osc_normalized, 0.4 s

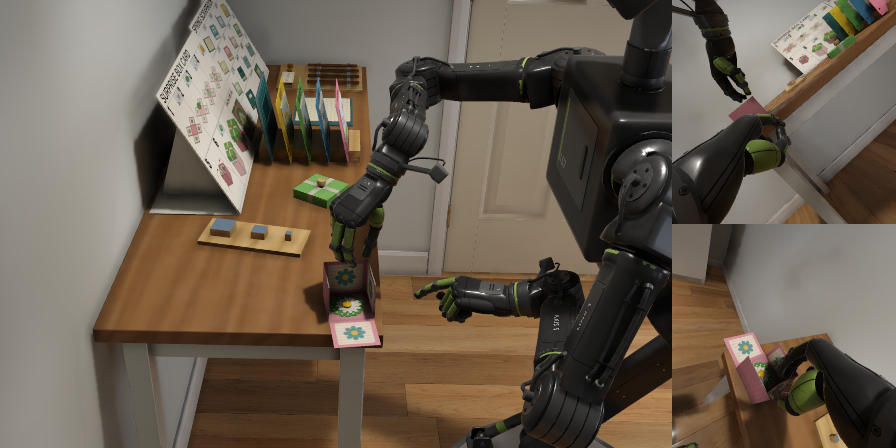R 441 3 891, 3 1 -100, 76 65 3, 23, tips 15 28 124, 24 66 125, 7 65 125, -10 40 66, -21 39 59. L 277 3 755, 50 -15 -85, -82 24 -53, 0, tips 33 -78 95, 29 -110 122, 5 -40 64, -10 -38 58, -22 -37 55. Base. Camera 483 1108 1626, 0 -85 -52, -100 -1 2

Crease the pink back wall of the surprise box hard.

[-0.074, 0.013, 0.000, 0.033, -0.023, -0.427, 0.52, 0.000, 0.000, 0.000, 0.000, 0.000, 0.000, 0.000, 0.000, 0.000, 0.000, 0.000, 0.000, 0.000, 0.000, 0.000, 0.000, 0.000, 0.000, 0.000, 0.000, 0.000, 1.00, 0.000, 0.000, 0.000, 0.000, 0.000, 0.000, 0.000, 0.000, 0.000, 0.000, 0.000, 0.000, 0.000, 0.000, 0.000, 0.000, 0.000, 0.000]
